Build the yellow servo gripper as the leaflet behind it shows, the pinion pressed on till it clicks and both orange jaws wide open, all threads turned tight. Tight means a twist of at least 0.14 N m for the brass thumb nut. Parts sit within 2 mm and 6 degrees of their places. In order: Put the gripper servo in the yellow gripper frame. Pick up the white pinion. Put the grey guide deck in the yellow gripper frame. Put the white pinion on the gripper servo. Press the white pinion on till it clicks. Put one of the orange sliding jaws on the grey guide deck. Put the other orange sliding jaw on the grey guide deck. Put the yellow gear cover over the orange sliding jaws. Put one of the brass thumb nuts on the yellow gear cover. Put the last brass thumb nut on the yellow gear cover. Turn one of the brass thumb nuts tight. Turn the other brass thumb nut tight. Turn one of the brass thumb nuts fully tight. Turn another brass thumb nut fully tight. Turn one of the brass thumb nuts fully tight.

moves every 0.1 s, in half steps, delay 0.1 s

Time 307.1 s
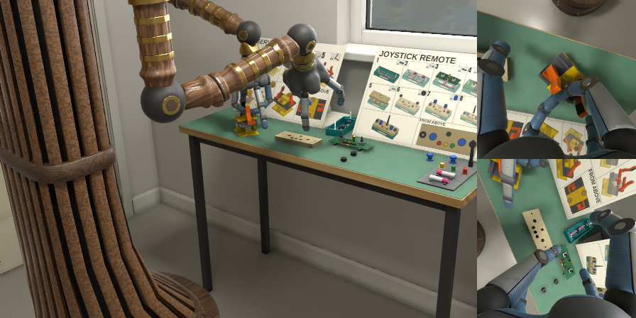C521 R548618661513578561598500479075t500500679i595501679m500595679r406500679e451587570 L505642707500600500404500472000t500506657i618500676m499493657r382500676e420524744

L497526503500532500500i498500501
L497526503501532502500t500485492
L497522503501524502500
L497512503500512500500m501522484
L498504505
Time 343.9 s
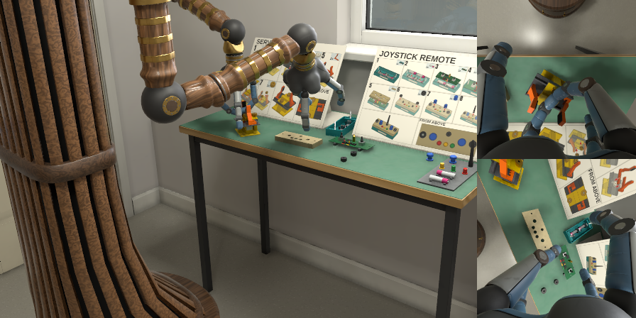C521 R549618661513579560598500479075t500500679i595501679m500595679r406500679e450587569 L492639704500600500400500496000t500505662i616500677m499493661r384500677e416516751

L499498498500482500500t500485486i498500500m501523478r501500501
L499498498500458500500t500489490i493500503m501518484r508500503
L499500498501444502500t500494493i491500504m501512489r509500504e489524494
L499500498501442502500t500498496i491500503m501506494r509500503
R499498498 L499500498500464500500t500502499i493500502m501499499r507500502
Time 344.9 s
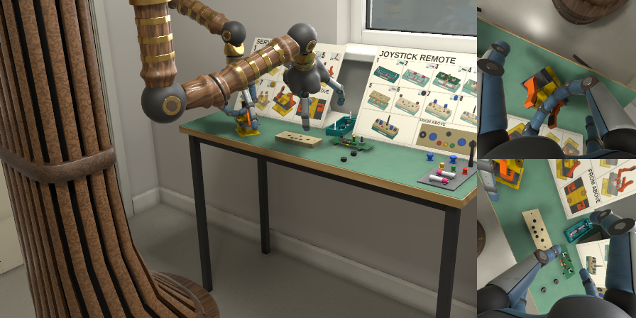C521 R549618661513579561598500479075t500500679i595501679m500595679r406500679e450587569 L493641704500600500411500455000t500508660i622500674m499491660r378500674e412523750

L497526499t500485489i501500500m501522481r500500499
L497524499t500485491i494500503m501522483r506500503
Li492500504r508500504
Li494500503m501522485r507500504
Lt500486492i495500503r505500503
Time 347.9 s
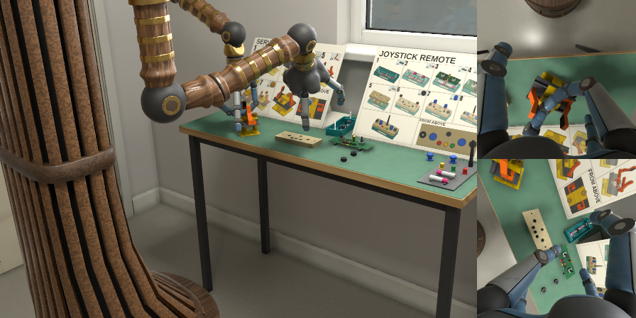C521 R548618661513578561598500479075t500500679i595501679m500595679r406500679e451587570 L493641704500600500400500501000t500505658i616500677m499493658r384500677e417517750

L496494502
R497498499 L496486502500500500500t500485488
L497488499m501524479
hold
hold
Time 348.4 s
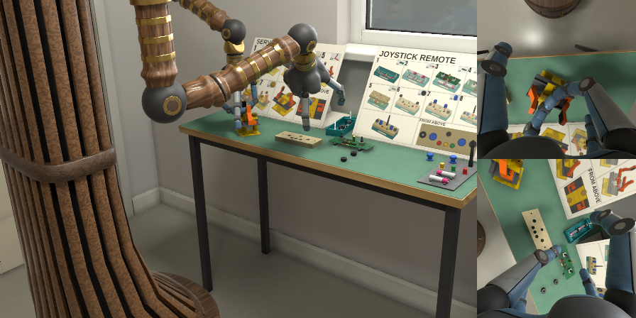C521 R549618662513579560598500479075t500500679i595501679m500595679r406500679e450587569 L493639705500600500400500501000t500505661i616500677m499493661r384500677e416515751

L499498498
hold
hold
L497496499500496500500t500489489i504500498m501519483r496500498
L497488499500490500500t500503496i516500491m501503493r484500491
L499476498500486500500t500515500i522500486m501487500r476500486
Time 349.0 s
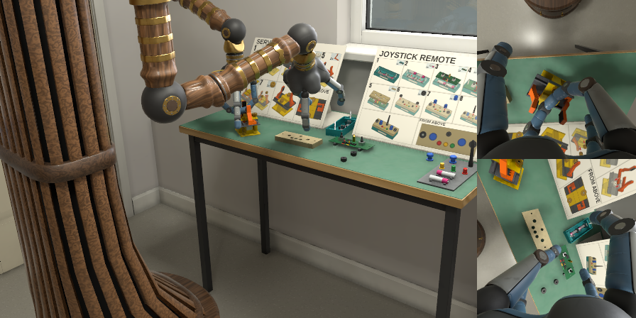C521 R549618661513579560598500479075t500500679i595501679m500595679r406500679e450587569 L493639704500600500400500500000t500506661i616500677m499493661r384500677e416515751

L500464500500484500500t500517502i517500489m501483503r480500487
L500456500500494500500i515500489r485500488
L500456500500510500500t500505502r494500495e504472509
L502468499500528500500i507500494m500498501r495500496e512466508
R499498498 L499482498500546500500r495500496e517470503
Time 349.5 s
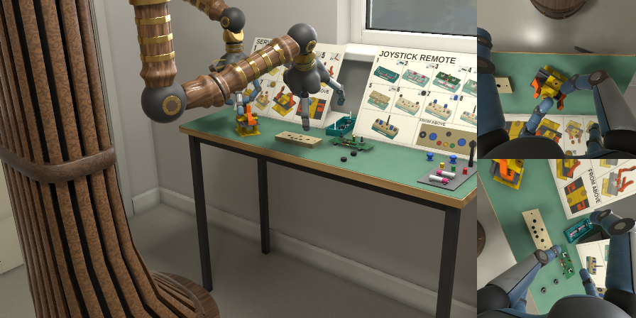C521 R549618661513579561598500479075t500500679i595501679m500595679r406500679e450587569 L493629705500600500400500494027t500523663i642500660m500477663r360500663e415511754

L499494498500556500500t500499500m500501500r496500496e517478499
L497498499500560500500r497500497
L497498499500562500500r497500497
L499498498500562500500t500499500m500501500r496500496e521476497
L499500498500562500500
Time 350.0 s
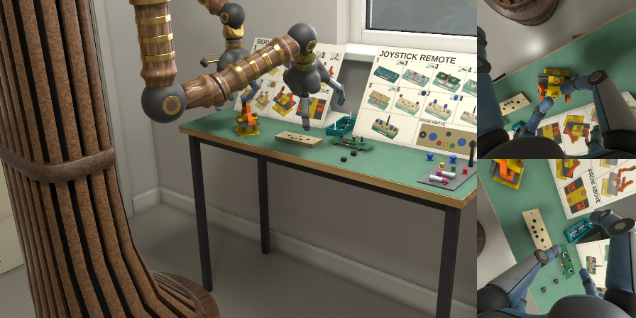C521 R549618661513579560598500479075t500500679i595501679m500595679r406500679e450587569 L493626705500600500411500546025t500523663i646500657m500477663r357500660e418503755

L498498501501562502500
L497500499500560500500r497500497e516480497
L499504498500556500500
L499516498500542500500
L497532499500524500500r497500497
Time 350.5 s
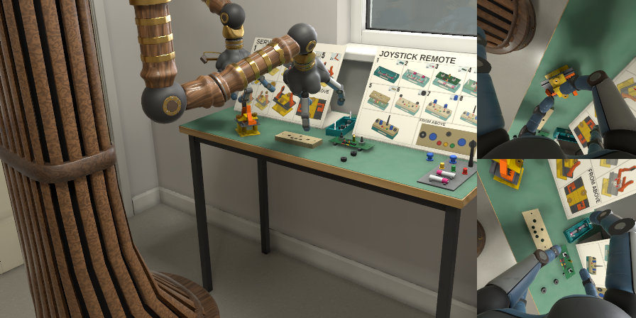C521 R549618661513579560598500479075t500500679i595501679m500595679r406500679e450587569 L493627704500600500453500588024t500522663i646500657m500478663r357500661e423497754

L497542499500512500500
L499546498
L497542499r497500497e508526488
L497532499
L500520500r497500497
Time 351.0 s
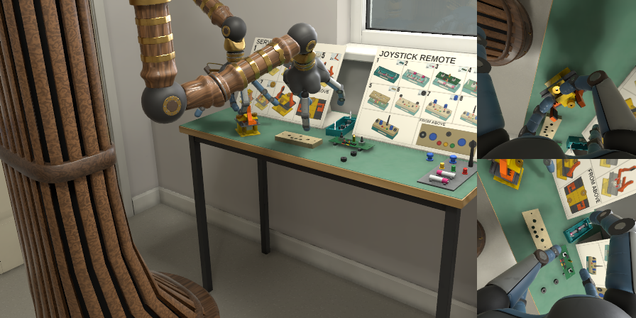C521 R549618661513579560598500479075t500500679i595501679m500595679r406500679e450587569 L493638704500600500464500593024t500522663i646500657m500478663r359500662e425504751

L497512499r497500497
L497506497r497500497
Lr494500494
hold
hold
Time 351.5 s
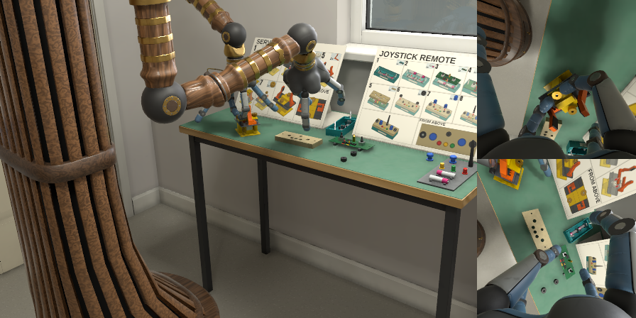C521 R549618661513579560598500479075t500500679i595501679m500595679r406500679e450587569 L493642704500600500464500593024t500522663i646500657m500478663r360500663e425506750

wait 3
L498498501
hold
hold
Lt500499500m500501500
Lt500495500m500505500
hold
Lt500495500m500505500
Lt500495500m500500499
Lt500496496i499500502m500508494r495500496
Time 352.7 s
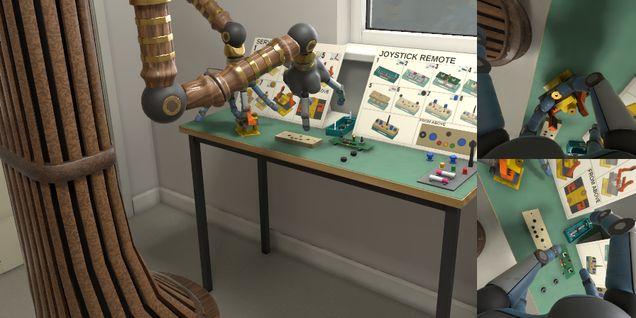C521 R549618661513579561598500479075t500500679i595501679m500595679r406500679e450587569 L493642705500600500464500593016t500517663i646500657m500482664r360500663e425506750

Lt500490491i496500504m500518486r498500499
Lt500485486i492500506m500526479r503500502
Li492500506r508500506
Lt500484487i492500506r508500506
Li492500506r508500506
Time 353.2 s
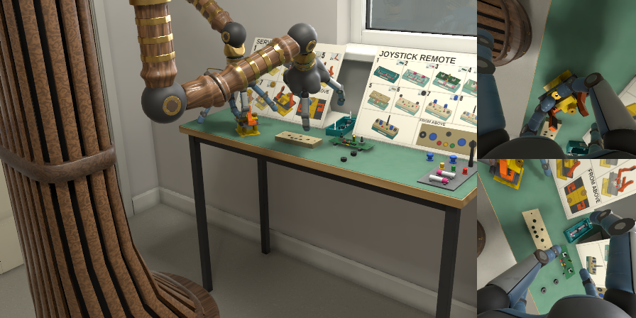C521 R549618661513579561598500479075t500500679i595501679m500595679r406500679e450587569 L493642705500600500463500593013t500516662i638500664m500483662r363500665e425506750

Li492500505m500525479r508500505
Li492500505r508500505
Li492500505r507500504
L499500498i492500505r507500504
L499504498i491500505
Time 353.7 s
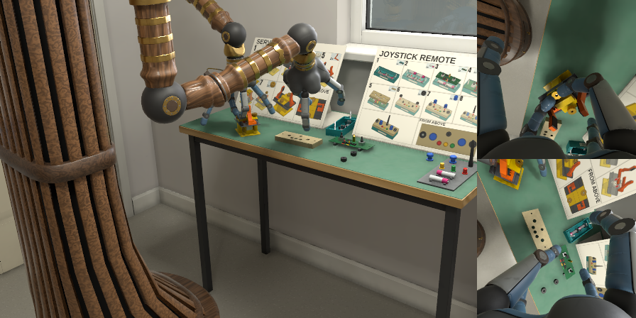C521 R549618661513579561598500479075t500500679i595501679m500595679r406500679e450587569 L493642705500600500463500593013t500515662i626500672m500483662r375500673e425506750

L499506498i492500504r504500502
hold
Li496500501r503500501
hold
Lm500525480r503500501
L497506499500506500500
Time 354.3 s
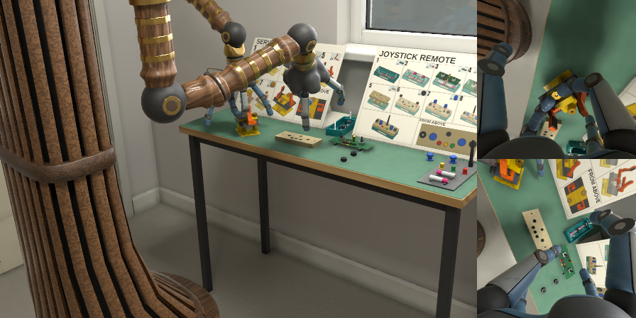C521 R549618661513579561598500479075t500500679i595501679m500595679r406500679e450587569 L493642705500600500463500593013t500515662i615500677m500483662r382500676e425507750

L497506499500512500500
L499506498500514500500
L500506500500516500500
L500506500500516500500
L500506500500516500500e498512496
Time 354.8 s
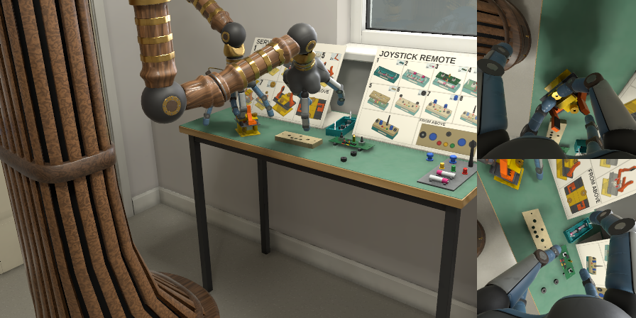C521 R548618661513579561598500479075t500500679i595501679m500595679r406500679e450587569 L493642705500600500475500597013t500515662i615500677m498483662r383500677e426506750

L500506500500514500500
L500504500500508500500e497514497
L502504499500506500500e497514497
L502504499500506500500m505525480r501500500e499508498
L502504499500504500500e501508497
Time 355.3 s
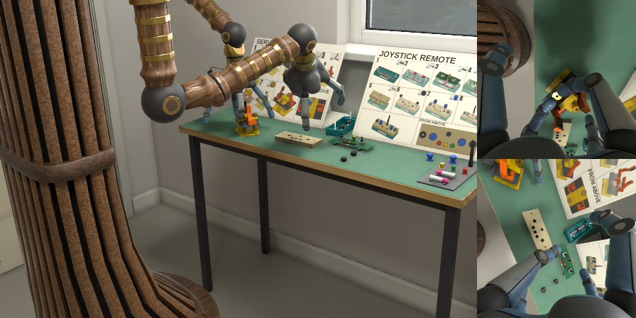C521 R549618661513579561598500479075t500500679i595501679m500595679r406500679e450587569 L493642705500600500484500599012t500515662i615500677m497483662r383500677e424507750

L500504500500504500500e498512496
L500504500500504500500
hold
hold
L500504500500506500500
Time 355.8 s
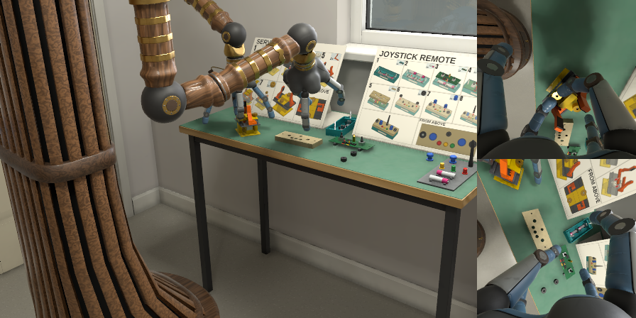C521 R549618661513579561598500479075t500500679i595501679m500595679r406500679e450587569 L493642705500600500487500599012t500515662i615500677m497483662r384500677e424508750

L500504500500512500500
hold
L500504500502504499500
Lm507525480
hold
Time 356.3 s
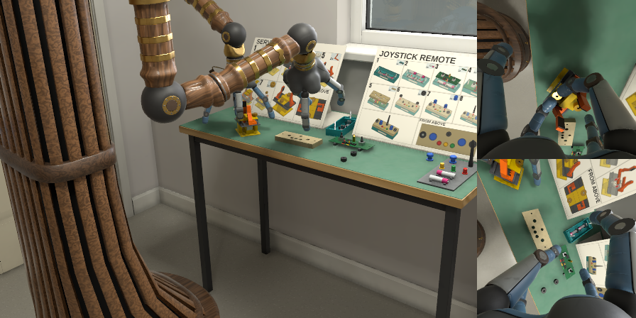C521 R549618661513579561598500479075t500500679i595501679m500595679r406500679e450587569 L493642705500600500492500600012t500515662i615500677m497483662r384500677e424508750

Lt499488491m503519486
Lt500496497m502507496
L500502500t500501500m500499500
Lt500502500
Lt500502500m500498500
Lt500503500m500498500
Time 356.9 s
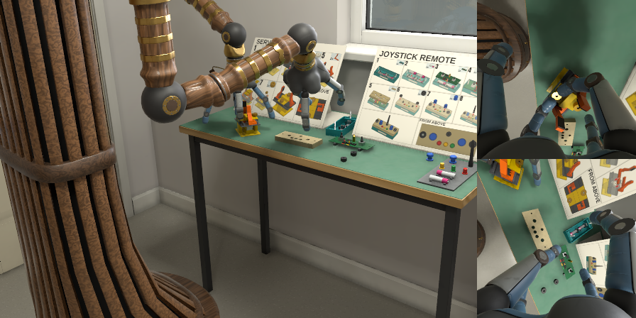C521 R549618661513579560598500479075t500500679i595501679m500595679r406500679e450587569 L493642705500600500493500600015t500517662i615500677m497482662r384500677e424508750

Lt500504500i504500498m500497500r496500498
L499496498500498500500t500498501i531500481m503499501r470500481
L499484498500492500500
L499468498500484500500t500496501m503500501
L497450499500480500500t500495500
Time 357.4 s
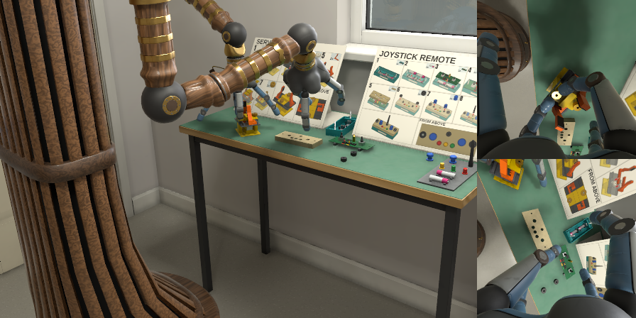C521 R549618661513579560598500479075t500500679i595501679m500595679r406500679e450587569 L493641705500600500490500599018t500517663i639500663m499479663r361500663e424507750

L500438500500476500500t500495500e490468516
L504444500500470500500t500495500r499500499e494474511
L509462500498462501500t500495500e494488507
L513480501498450501500t500495500
L514494502500442500500t500500499m500502499
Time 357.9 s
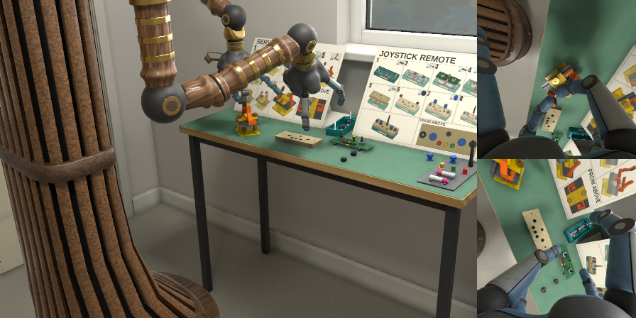C521 R549618661513579561598500479075t500500679i595501679m500595679r406500679e450587569 L494627705500600500463500593011t500510663i646500658m500479663r354500658e421501754

L517500503500438500500t500495495i498500501m500512493r503500503
L518498505500438500500t500498500i500500499m500502500r499500500e501520493
L517498503500438500500i501500499m500503501e503518492
L517498503502438499500m500501503r499500499e500524491
L517498503500438500500m500504501e500524491
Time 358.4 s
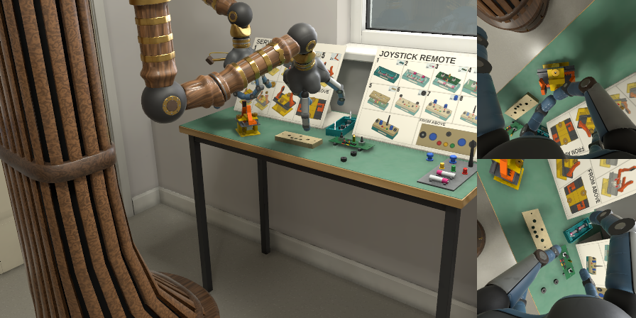C521 R549618661513579560598500479075t500500679i595501679m500595679r406500679e450587569 L499627706500600499417500556001t500506662i645500658m500485662r354500658e420507753

L515498504500438500500m500505500e503520492
L517498503502438499500m500505500
L516500502500438500500m500505500
L517502503500442500500m500504499
L512508503502448499500t500497498i495500504m500504497r501500500e506520489
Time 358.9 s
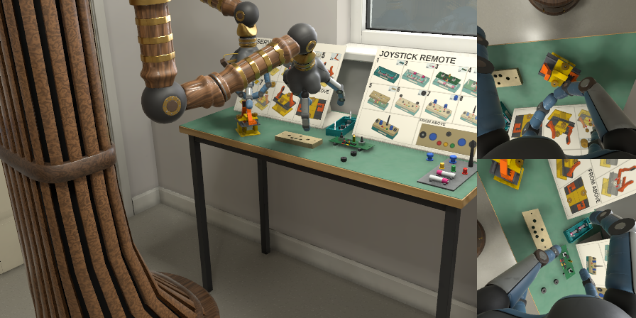C521 R549618661513579560598500479075t500500679i595501679m500595679r406500679e450587569 L504626707500600499400500497000t500507663i646500657m500490664r356500660e420513750

L507526501502464499500i493500506r503500502e507522486
L504542500500482500500i492500506r503500502e505528482
L501544497499488498500i492500506r501500500e503530483
L497536499501486497500i493500505
L496528500502486499500i495500504r496500497
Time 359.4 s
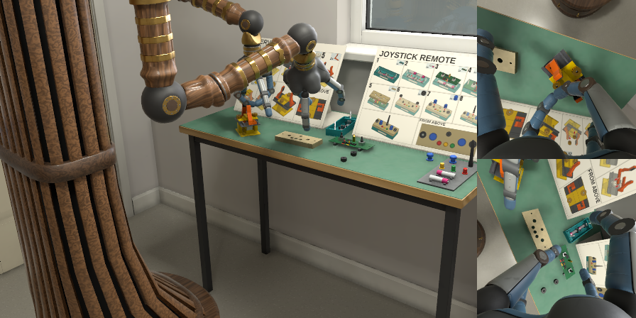C521 R549618661513579560598500479075t500500679i595501679m500595679r406500679e450587569 L507635708499600499406499466000t500506663i637500664m500490663r365500667e421520747

R497498499 L497518499500488500500
L499508498500492500500t500498498i498500501r496500497
Lm500503497
Li499500500
Lt500499499
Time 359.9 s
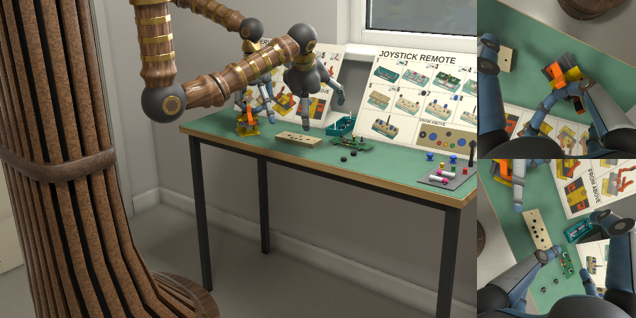C521 R549618661513579561598500479075t500500679i595501679m500595679r406500679e450587569 L507639708499600500409499458000t500506663i631500668m500490663r364500666e421524745

Lt500499499m500502498
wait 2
L497510497
L495522498501500497500
L495524498
L493530499500502500500t500494496i501500500m500511493r498500498
L495530498499514503500t500488491i498500502m500520485r499500499e511508491
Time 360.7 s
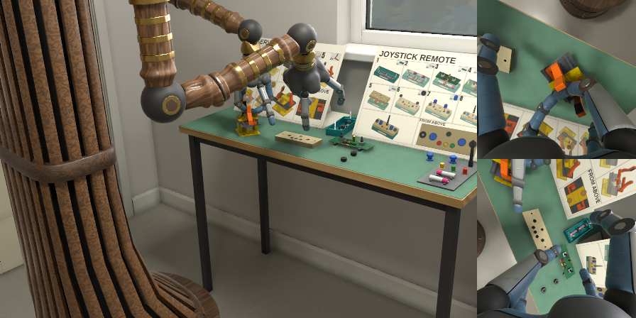C521 R548618661513578561598500479075t500500679i595501679m500595679r406500679e450587569 L507641708501600500409501458000t500506660i631500668m500490661r364500666e420525744

L495528498499526503500t500485489i494500504m500524481r502500501e510502493
L496528500501532502500i492500505r502500501e510502493
L496526500501534502500i492500505m500524483r502500501e510502493
L494524501501534502500t500486491i492500504e510502493
L494524501499532503500t500502505i521500485m501500505r481500485e510502493
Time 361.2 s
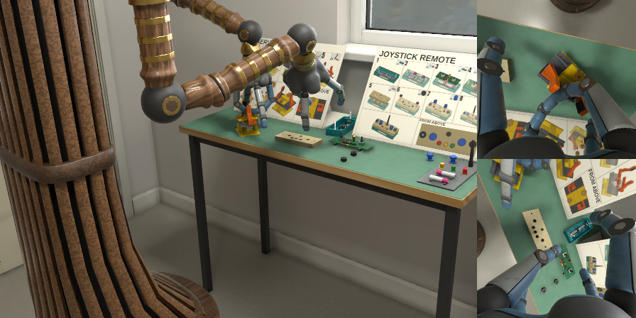C521 R548618661513578561598500479075t500500679i595501679m500595679r406500679e451587570 L507641708501600500402501480000t500504658i625500673m499491658r373500672e422523745

L494526501499520503500i524500483
hold
hold
L494518501500500500500
L494508501
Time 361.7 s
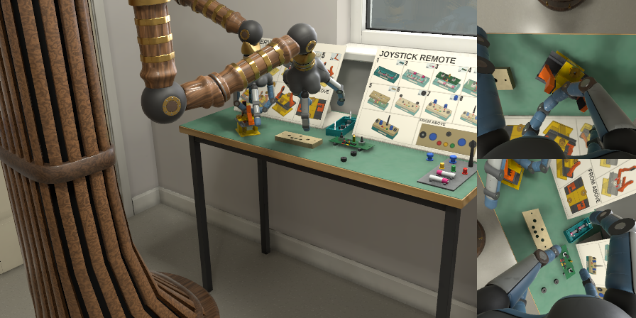C521 R548618661513578561598500479075t500500679i595501679m500595679r406500679e451587570 L507641708500600500400500495000t500504658i645500658m499491658r359500662e423521745

L492500501t500499500i497500502m501504498r497500498
L492494501500496500500t500492493i492500506m500515489r501500501
L495492498500478500500t500485487i492500506m500523479r505500504
L498490496500460500500i492500506m500522480r508500507e497506497
L498494496500452500500t500486488i492500506r508500506e498510495
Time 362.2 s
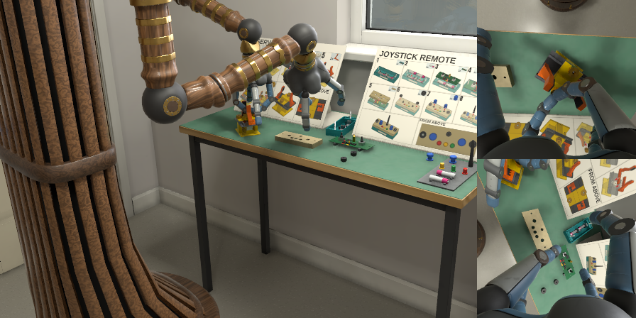C521 R549618662513579560598500479075t500500679i595501679m500595679r406500679e450587569 L506640708501600500401501487000t500505660i639500663m500491660r359500662e421521746

L499498498500454500500i492500505r508500506
L497500499500472500500i492500505
Li492500505r502500501
Li493500504
Lt500490491i491500505m500517486r505500503
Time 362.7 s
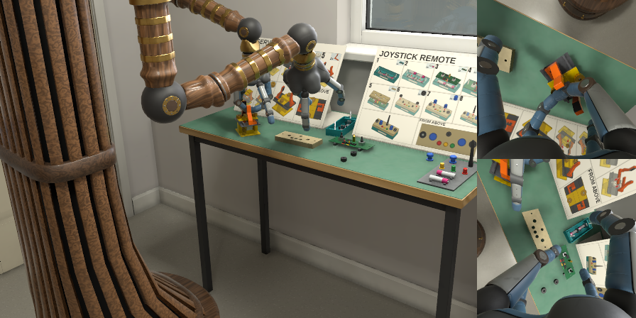C521 R549618661513579561598500479075t500500679i595501679m500595679r406500679e450587569 L506639708500600500410500457000t500504660i628500670m500491660r370500671e420524745

L499500498t500494495i491500504m500511491r508500505
L499510498t500498497i491500504m500505495r508500505
L497522499500498500500t500502500i491500504m500499499r509500505
L497526499t500503501i496500502m500497501r499500499
L497528499500502500500t500497498i506500498m500506496r492500495
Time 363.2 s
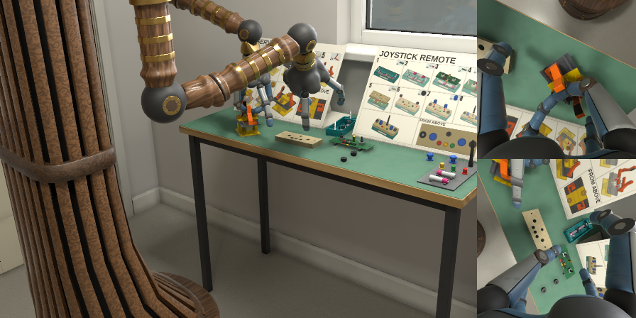C521 R549618661513579561598500479075t500500679i595501679m500595679r406500679e450587569 L506641708500600500410500457000t500505659i615500677m500491659r380500676e420525745

L497526499500512500500t500491494i510500496m500515489e511506491
L497526499501522502500t500487492i506500498m500520485r497500498
L496524500501528502500i499500500
L496522500500530500500t500488494i496500502m500519487r503500501
L496524500500528500500i496500502m500520487r504500502
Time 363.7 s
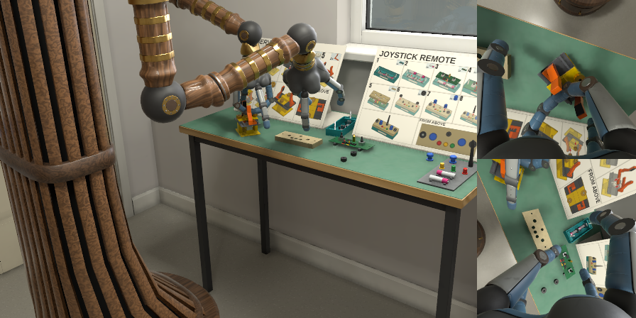C521 R548618661513578561598500479075t500500679i595501679m500595679r406500679e451587570 L506642708501600500405501470000t500504656i620500675m500491656r374500673e421524744

L496524500501528502500r505500502
L496524502501530502500i498500501r505500503e515500493
L496522502499528503500t500487493m501521486r505500502e513498494
L496514502499516503500r504500502
L496506502500506500500
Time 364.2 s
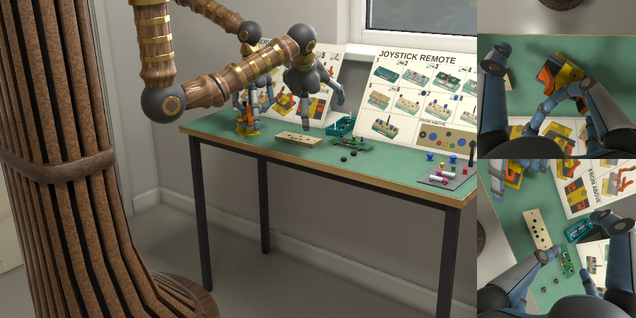C521 R548618661513579561598500479075t500500679i595501679m500595679r406500679e451587570 L506642707500600500400500496000t500504657i616500677m499491657r381500676e423521745

L496498502r502500501
L496490502500496500500
L496488500500476500500t500502504i530500480m500501504r471500481
L498490495500454500500m500502503e495508498
L498494496500446500500m500503501e496514495
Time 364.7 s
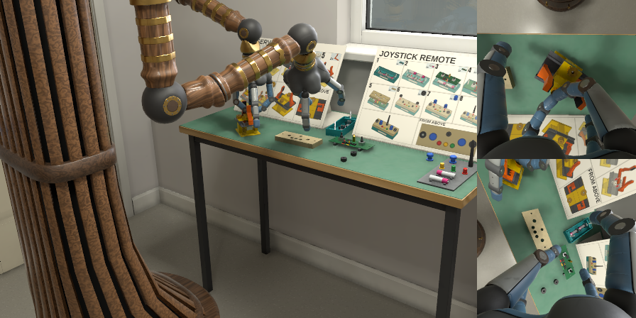C521 R549618662513579560598500479075t500500679i595501679m500595679r406500679e450587569 L506640708500600500400500491000t500505661i623500674m500491661r377500674e422521746

L499498498500450500500t500493494i505500497m500511491r496500496
L497500499500468500500t500486488i495500504m500520482r503500503
Lt500482483i492500506m500525475r508500506
Li492500506m500525477r508500506
Lt500487488i492500506m500520482r508500506
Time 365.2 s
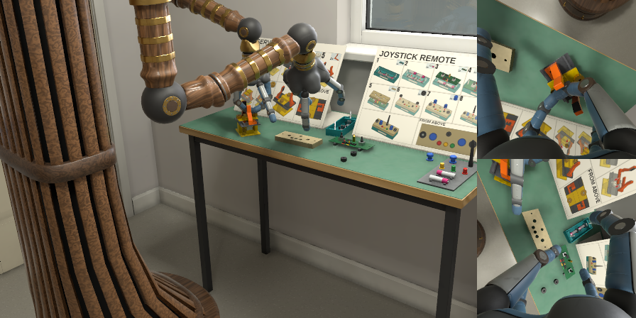C521 R549618661513579560598500479075t500500679i595501679m500595679r406500679e450587569 L506639708500600500410500456000t500505662i639500663m500492662r360500662e420524745

L499500498t500492492i492500505m500514488r508500505
L499512498t500496495i492500505m500507493r508500505
L502524499t500500499i492500505m500501498r508500505
L500524500t500502500i492500505m500499499r508500505
L499530498500502500500t500495497m500508494e509512487
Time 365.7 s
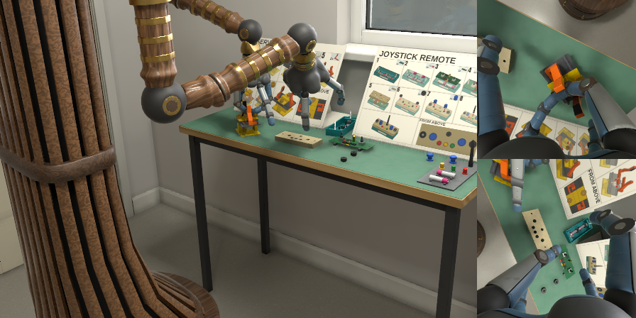C521 R548618661513579561598500479075t500500679i595501679m500595679r406500679e450587569 L506641708500600500410500457000t500506660i628500671m500492660r372500671e420525745

L500530500500512500500t500488493i498500501m500518487r503500501e513506490
L500528500500522500500t500485491i497500501m500522483r503500501
L498528501501528502500i496500502r504500502
L498528501501530502500t500485491i495500502m501523483r504500502
L498526501500528500500i496500502r504500502
